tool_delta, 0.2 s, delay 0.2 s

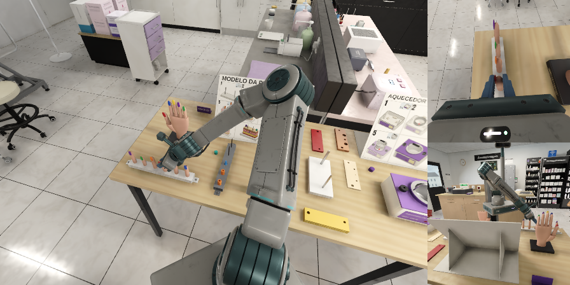R -216 691 522, -63 75 21, 28 -3 96, 17. Base. Head -25 47. Camera 762, 0 74 68, 100 0 0

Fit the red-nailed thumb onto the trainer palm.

R520518454500500500483 B500500500 E500500
